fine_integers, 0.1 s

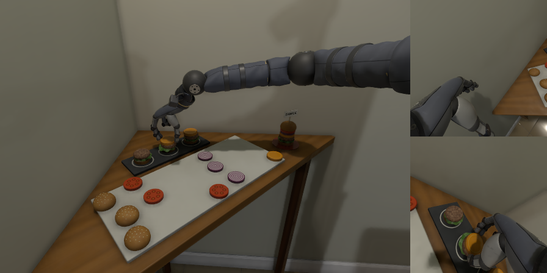R 705 -322 64, 1 0 -100, 100 4 1, 50, tips 14 10 124, 24 74 126, 7 75 125, -10 41 62, -22 40 56. L 586 228 325, 0 0 -100, -100 0 0, 96, tips 15 12 123, 21 -106 124, 4 -106 125, -13 -107 122, -28 -104 102. Camera 292 272 443, 36 -80 -47, -91 -40 -1
70518,-32238,6423,21721,22655,153,4967,1447,1003,12444,2370,7430,12552,678,7510,12540,-972,4120,6153,-2164,4028,5572,58646,22848,32508,22209,-22209,-1,9600,1509,1201,12308,2108,-10565,12424,400,-10618,12530,-1251,-10691,12154,-2811,-10438,10221

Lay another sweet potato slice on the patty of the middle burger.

69543,-32490,7502,21725,22650,162,6849,1447,-97,12444,2370,8930,12552,678,8910,12540,-972,4120,6353,-2164,4028,5672,58623,22853,32522,22221,-22201,1,9600,1510,1200,12308,2107,-10565,12424,400,-10618,12530,-1251,-10691,12154,-2811,-10438,10221
